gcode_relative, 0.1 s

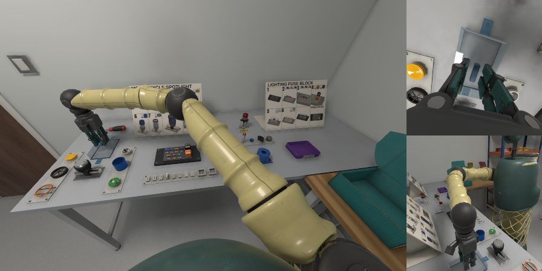R 825 294 61, 0 -1 -100, -21 -98 1, 30. Base. Head -20 39. Camera 131 -29 534, 73 -27 -63, -34 -94 0

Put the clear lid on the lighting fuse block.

G91 G1 X0.0 Y0.0 Z0.0 A0.0 B0.0 C0.0 S0.4
